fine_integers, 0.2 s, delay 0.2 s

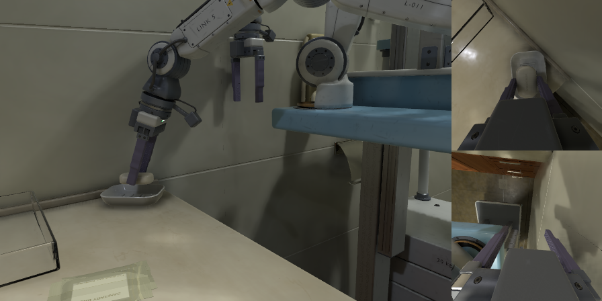R 381 -337 205, 0 0 -100, 0 -100 0, 80. L 684 -324 59, 26 -22 -94, -65 -76 0, 44. Camera 919 361 248, -55 -81 -20, -83 56 -3
38053,-33720,20472,-31406,-2,15,8000,68445,-32413,5899,27950,-10356,4926,4400

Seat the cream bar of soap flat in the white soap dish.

38036,-33702,20489,-31400,-7,23,8000,68687,-33303,5007,27940,-10310,4968,3833
